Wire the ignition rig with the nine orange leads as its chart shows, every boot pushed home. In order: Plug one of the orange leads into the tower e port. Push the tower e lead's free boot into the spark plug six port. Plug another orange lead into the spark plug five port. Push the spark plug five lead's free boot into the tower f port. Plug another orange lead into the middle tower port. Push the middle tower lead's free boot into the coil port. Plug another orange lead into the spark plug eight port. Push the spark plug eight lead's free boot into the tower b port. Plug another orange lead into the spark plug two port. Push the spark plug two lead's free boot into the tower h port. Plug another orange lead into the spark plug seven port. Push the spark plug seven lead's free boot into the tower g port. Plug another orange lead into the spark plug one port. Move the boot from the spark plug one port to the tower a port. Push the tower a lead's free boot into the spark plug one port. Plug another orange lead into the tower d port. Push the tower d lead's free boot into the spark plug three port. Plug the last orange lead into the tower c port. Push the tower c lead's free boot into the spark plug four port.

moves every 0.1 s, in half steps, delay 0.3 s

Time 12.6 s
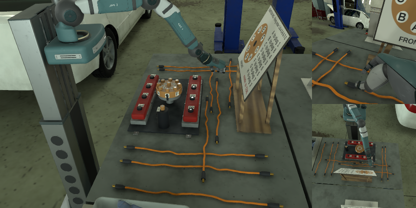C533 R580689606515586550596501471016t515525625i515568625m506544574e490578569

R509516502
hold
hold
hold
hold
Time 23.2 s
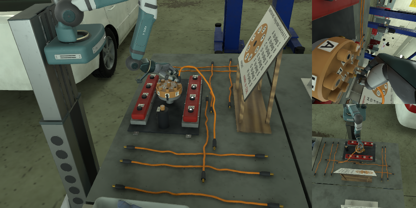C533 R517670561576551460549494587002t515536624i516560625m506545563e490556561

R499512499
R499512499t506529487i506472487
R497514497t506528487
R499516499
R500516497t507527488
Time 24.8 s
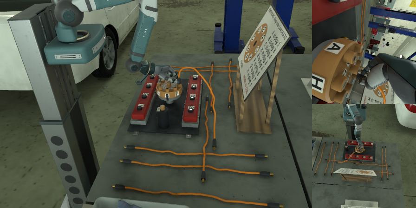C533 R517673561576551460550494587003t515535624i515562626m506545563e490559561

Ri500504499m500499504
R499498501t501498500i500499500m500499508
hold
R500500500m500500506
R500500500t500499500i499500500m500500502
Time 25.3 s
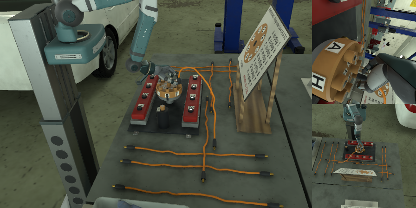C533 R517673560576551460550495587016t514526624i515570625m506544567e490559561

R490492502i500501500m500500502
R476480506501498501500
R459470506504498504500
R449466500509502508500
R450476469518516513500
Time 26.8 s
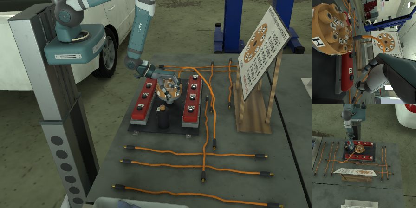C533 R514671521531584455592484535016t515525624i515569625m507543574e485541527

R576524380524538519500
R575530384522534514500
R573536388519530512500
R564544402513524509500
R555550415509518505500
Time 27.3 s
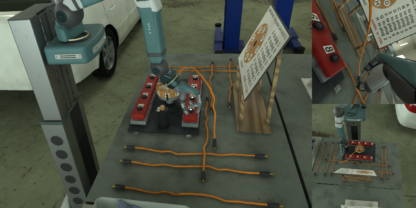C533 R532677491502596471600497496016t515525624i515569625m507543574e481543511

R542554438503510500500
R529554456
R517546475497500497500
R508534488497500497500
R504518498
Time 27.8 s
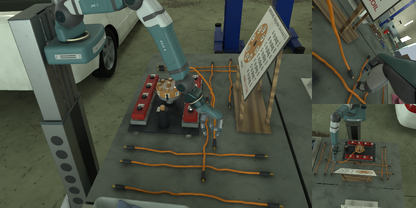C533 R546690469492598480598504479016t515525624i515569625m507543574e482562503

hold
hold
hold
hold
hold
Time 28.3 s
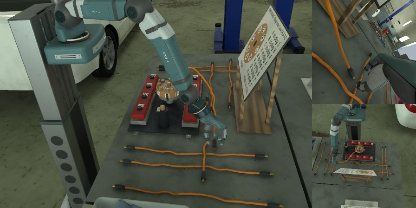C533 R548696467493598479598503479016t515525624i515569625m507543574e483567502

R499500499
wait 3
R502500513500498500500
R503500524500496500500
R504510531500496500500
R506522529500496500500
R505528518
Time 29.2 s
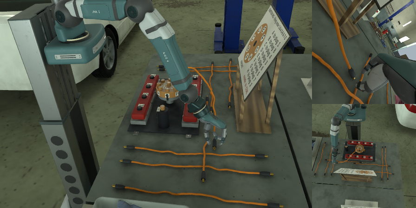C533 R548696469493598479598503480016t515525624i515569625m507543574e483567502

R502524507
R500514503
hold
hold
hold
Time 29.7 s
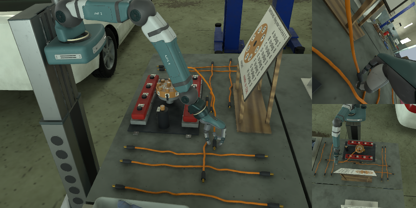C533 R548701473493598479598503482016t515525624i515569625m507543574e484570505

R500500500500500500500
Rt500505500i500495500
hold
Ri500495500
Rt500504500i500495500
Rt500503500i500495500
Rt500503500i500495500
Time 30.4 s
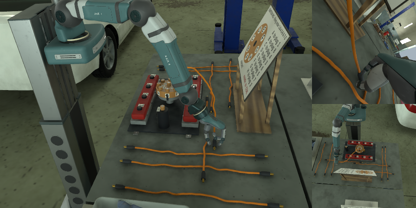C533 R548701473494598479598503482011t515529624i515565625m507543574e485571505

Rt500504500i501495500
Rt500504499i501494498
Rt501517494i503483493m500500497
Rt503528488i505473487
Rt504532486i506470485m500500497
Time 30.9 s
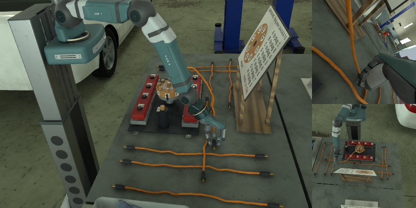C533 R548701473494598479598503482005t515532624i515561626m507543574e485571505

Rt504531486i506470485m500500497
Rm500500497
Rm500500497
Rm500500497
hold
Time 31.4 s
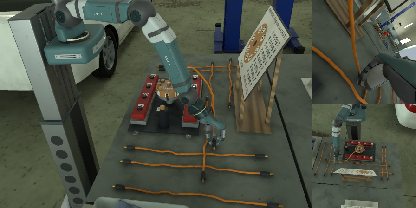C533 R548701473494598479598503482002t515534624i516558625m507544571e485571505

Rm500500497
R500500500
R500502500m500500497
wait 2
Rm500501498
hold
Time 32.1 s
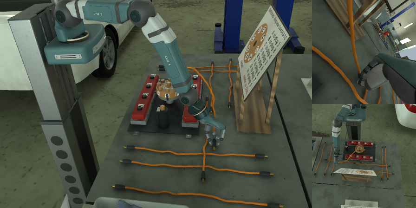C533 R548701473494598479598503482002t515534624i516559625m507544564e485571505

hold
R500488503
R499474507501502499500
R497460521505508494500
R492452539511514488500
R488450564519522482500
R485454586527530476500
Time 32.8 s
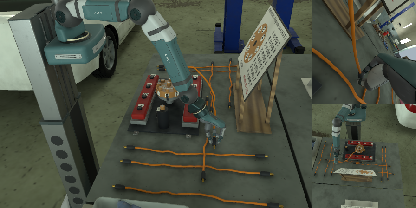C533 R548698474494598480598502481003t515534624i516559625m507545563e485566506

R483456606534534471500
R479456616538534470500
R478452623542532468500
R475452623545530465500
R473456623548528465500
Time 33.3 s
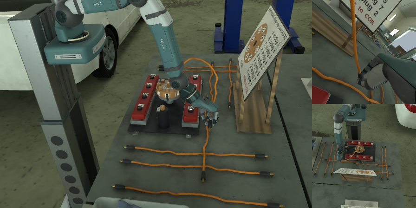C533 R545686495512599501590489458003t515534624i516559625m507545563e485552515

R468464622552526466500
R465476614552522469500
R461492600551518473500
R466510580544514478500
R473524559534510483500
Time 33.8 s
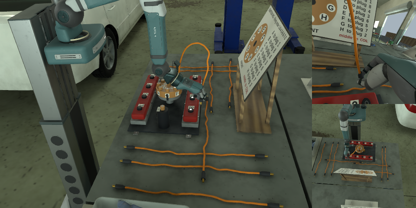C533 R539674527545583533572488431003t515534624i516559625m507545563e488548529

R485532538522504488500
R493530520511502494500
R495518509
hold
R500500500
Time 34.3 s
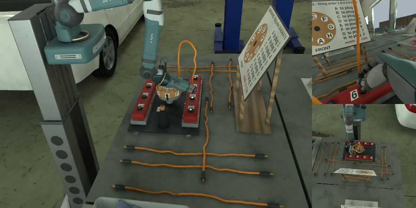C533 R533676543560563549564499423003t516534624i516559625m507545563e492558536

hold
hold
hold
hold
hold
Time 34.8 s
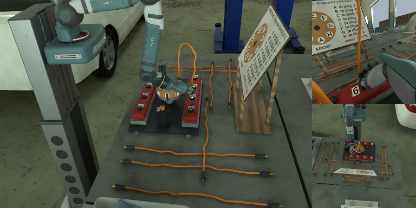C533 R533678544560562551564500423002t516534624i516559625m507545563e492561537

hold
hold
hold
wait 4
R501504499490496505500
R503510497483490507500
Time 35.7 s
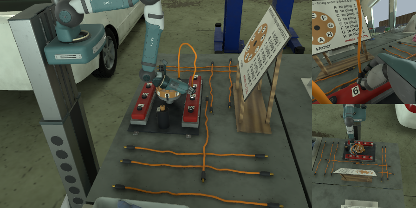C533 R533678544560562550564500423002t516534624i516559625m507545563e492561537

R503508497488492505500
R500506497
R499506499
R499506499500500500500
R500504500
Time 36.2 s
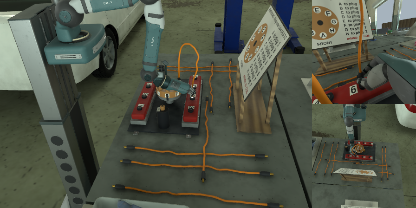C533 R533680543556567548567497426002t516534624i516559625m507545563e492560537

R500504500
R500506500t502529487i506469484
R500506500
R500506500
R501506499
